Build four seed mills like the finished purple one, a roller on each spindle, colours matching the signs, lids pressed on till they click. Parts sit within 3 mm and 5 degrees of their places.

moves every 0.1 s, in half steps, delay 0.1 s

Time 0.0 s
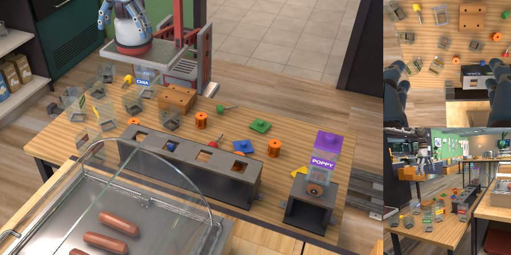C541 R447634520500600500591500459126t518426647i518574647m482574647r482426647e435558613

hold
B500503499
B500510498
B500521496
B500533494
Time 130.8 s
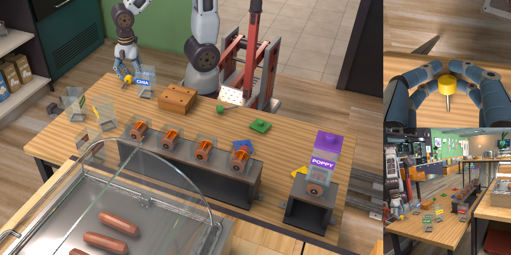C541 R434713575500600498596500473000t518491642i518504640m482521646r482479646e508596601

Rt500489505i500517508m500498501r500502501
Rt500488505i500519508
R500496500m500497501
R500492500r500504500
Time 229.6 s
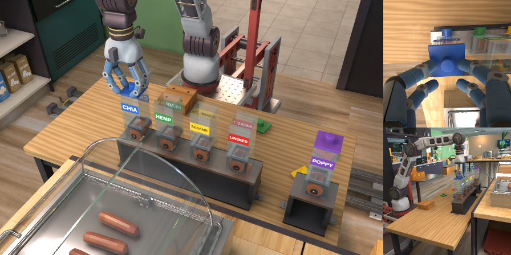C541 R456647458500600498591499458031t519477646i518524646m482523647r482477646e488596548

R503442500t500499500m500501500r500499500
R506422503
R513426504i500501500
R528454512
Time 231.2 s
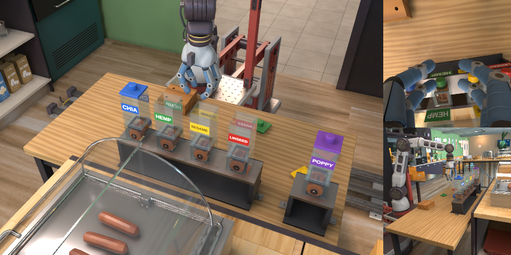C541 R505663477499600500584500446036t519474646i518526647m482526647r482474647e506585570

R590566535500508500500
R593566535500508500500
R593564535501508499500
R591564534501508499500
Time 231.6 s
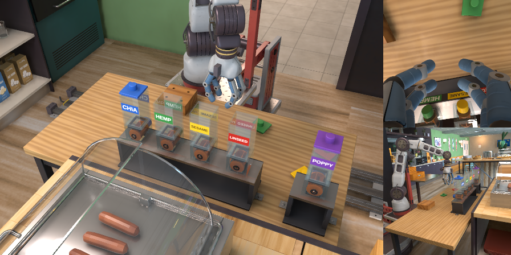C541 R524676484499600499581500441036t519474646i518526647m482526647r482474647e510584574

R591566534501508499500
R593566535500508497500
R590566535500506497500
R577564531
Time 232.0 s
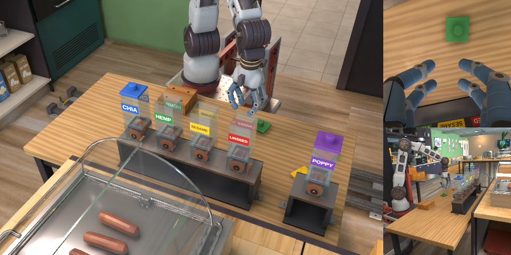C541 R542690492500600500578500437036t519474646i518526647m482526647r482474647e515585573

R563560525500502500500
R538554513
R515546504
R500528500
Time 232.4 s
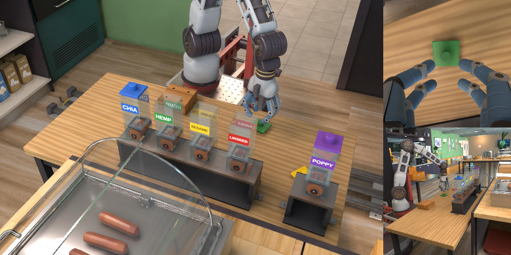C541 R553702496499600500577500436036t519474646i518526647m482526647r482474647e520587569

hold
hold
hold
R500514500500498500500t500501500i500497500m500497499r500503500
R499530501500496500500t500506499i500491498m500490498r500509498
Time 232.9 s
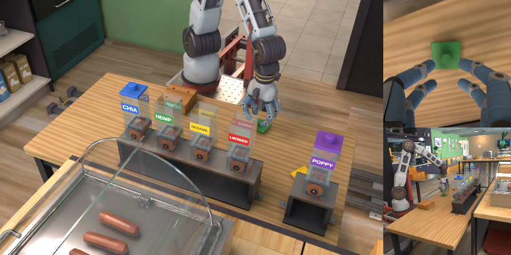C541 R553704496500600500577500436036t519474646i518526647m482526647r482474647e521587567

R499538501501496499500t500503500i500498500m500498500r500502500
R499534501t500506499i500491498m500491498r500509498
R499526499t500500501i500501501m500501501r500499501
R500516500t500502501i500497501m500497501r500502501
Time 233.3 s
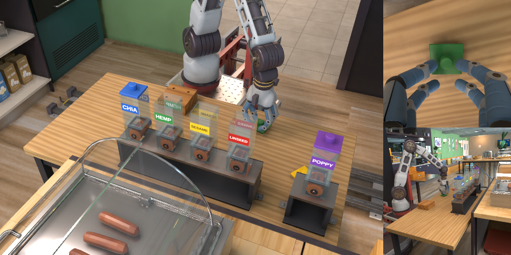C541 R553710496500600501578500437026t519479646i518520646m482520646r482480646e522589564

Rt500503501i500498501m500498501r500502501
R500502500t500505500i500496500m500496500r500504500
Rt500506500i500495500m500495500r500505500
Rt500507497i500491497m500491497r500508497
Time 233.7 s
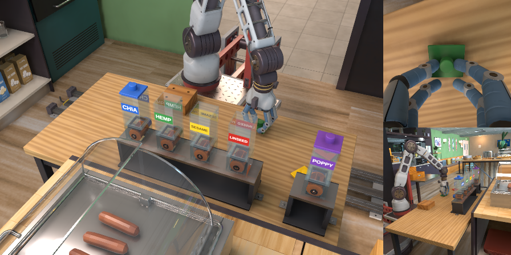C541 R553712496500600501578500437020t519482647i518518647m482516647r482483646e523589563

Rt500518491i500474487m500476488r500524488
R500498500t500528484i500461476m500465477r500535478
R500478500t500526486i500464478m500474483r500526483
R496456499t500526487i500463479r500525485
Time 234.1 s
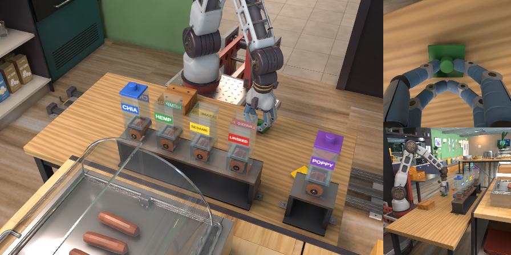C541 R553712496500600501578500437016t519484646i518516646m482505642r482494642e523589563

R479444493499498501500i500463478
R459440490t500523489i500466481m500478487r500522488
R442432484499498501500t500517493i500474488m500486493r500514493
R432422482500496503500t500511496i500482493m500493498r500506498
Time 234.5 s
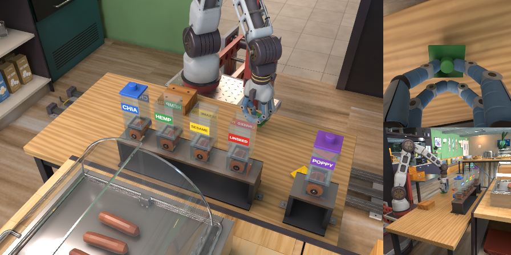C541 R549702495500600500579500438015t519485646i518516646m482505642r482495642e519587568

R427418479499494504500
R427416479498492507500t500513495i500481492m500491496r500508496
R427416479498492507500t500516494i500478491m500488494r500511495
R428416481498492507500t500517493i500475489m500486493r500514493
